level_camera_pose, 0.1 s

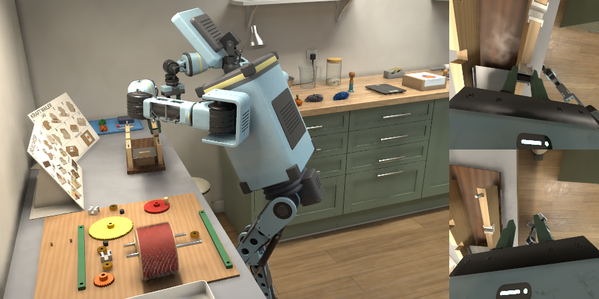R -277 604 2179, 0 100 0, 84 0 54, 38. L -346 653 1974, 9 99 11, 97 -11 22, 26. Base. Camera 1620, -1 36 93, 100 4 0
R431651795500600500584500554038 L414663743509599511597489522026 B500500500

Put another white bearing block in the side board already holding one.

L414664743509599511597489522000
